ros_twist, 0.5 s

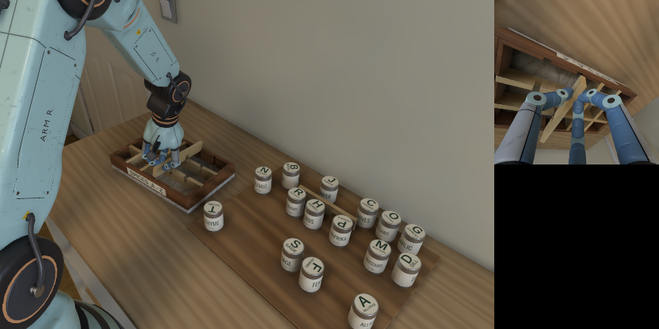R 390 286 83, -5 24 -97, -14 96 25, 4, tips 0 -13 146, 5 7 143, -5 6 144. Base. Camera 26 -410 678, 54 57 -62, 73 -69 1

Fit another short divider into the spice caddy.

twist: {linear: {x: 0.000, y: -0.001, z: -0.014}, angular: {x: 0.01, y: -0.10, z: 0.03}}
gripper: {position: 0.022}
thumb: {thumb_x: 0.000, thumb_y: 0.000, thumb_z: 0.000}
index: {index_x: 0.000, index_y: 0.000, index_z: 0.000}
middle: {middle_x: 0.000, middle_y: 0.000, middle_z: 0.000}
cmd_vel: {linear: {x: 0.000, y: 0.000}, angular: {z: 0.000}}
